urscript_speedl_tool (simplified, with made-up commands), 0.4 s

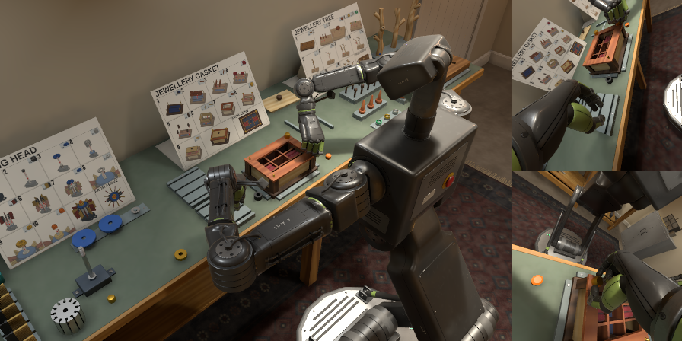R 182 1043 1255, -10 99 -2, 36 2 -93, 9, tips 17 28 107, 18 62 108, 7 43 74, -10 40 66, -21 39 60. L -62 999 972, 1 100 0, -13 0 -99, 13, tips 15 -33 124, 23 -61 125, 6 -61 126, -9 -40 66, -21 -39 59. Base. Camera 1125, -1 67 75, 100 1 0

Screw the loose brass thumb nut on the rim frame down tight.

right: speedl(in_tool([0.000, -0.003, 0.001, 0.03, 0.00, 1.92]), a=5)
right: rq_move(255)
right: set_thumb([0.002, 0.020, -0.006])
right: set_index([0.004, -0.012, -0.009])
right: set_middle([0.000, -0.002, -0.009])
right: set_ring([0.000, 0.000, -0.009])
right: set_little([0.002, 0.000, -0.009])
left: speedl(in_tool([0.000, 0.000, 0.000, 0.00, 0.00, 0.00]), a=5)
left: rq_move(219)
left: set_thumb([0.000, 0.000, 0.000])
left: set_index([0.000, 0.000, 0.000])
left: set_middle([0.000, 0.000, 0.000])
left: set_ring([0.000, 0.000, 0.000])
left: set_little([0.000, 0.000, 0.000])
set_base([0.000, 0.000, 0.000])
